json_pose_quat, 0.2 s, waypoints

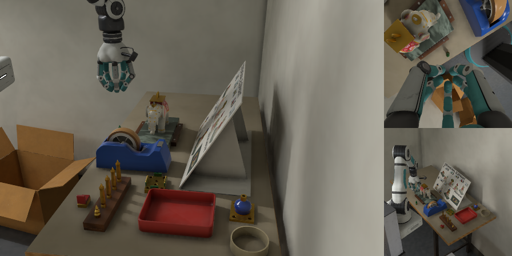R 440 316 187, 0 0 -100, -99 15 0, 23, tips 0 -22 146, 17 -6 145, 11 15 145, -11 15 145, -17 -6 145. Camera 623 -812 547, 6 91 -41, 100 -6 1
{"arm": {"position": [0.440, 0.316, 0.187], "rotation": [0.001, 0.653, -0.757, 0.001], "gripper": 0.023, "thumb": [0.000, -0.022, 0.146], "index": [0.017, -0.006, 0.145], "middle": [0.011, 0.015, 0.145], "ring": [-0.011, 0.015, 0.145], "little": [-0.017, -0.006, 0.145]}}

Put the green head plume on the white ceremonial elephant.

{"arm": {"position": [0.440, 0.316, 0.188], "gripper": 0.030, "thumb": [0.000, -0.023, 0.146], "index": [0.022, -0.007, 0.147], "middle": [0.013, 0.019, 0.147], "ring": [-0.013, 0.019, 0.147], "little": [-0.022, -0.007, 0.147]}}
